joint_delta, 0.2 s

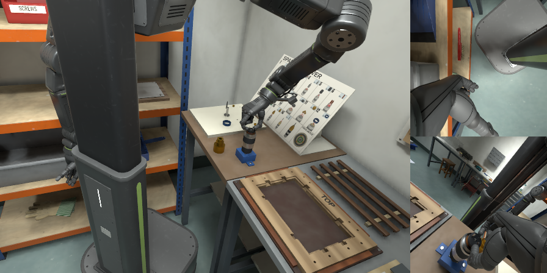R joints 55 68 -106 101 106 -65 -121, 233 -311 919, -11 -3 -99, -79 61 7, 13, tips 14 21 91, 14 55 92, 5 38 56, -8 35 50, -18 34 45. L joints -25 9 -8 32 10 -25 11, -111 273 625, -81 -5 -58, -56 -18 81, 81, tips 13 10 103, 18 -89 104, 3 -90 105, -11 -90 102, -24 -88 86. Torso joints 926. Base. Camera -521 -512 1375, 75 37 -55, 49 -87 9

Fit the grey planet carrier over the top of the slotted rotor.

R496496500494500503497497t500501499i500496498m500500500r500500500l500500500 Lt500500500i500500500m500500500l500500500 B500500500
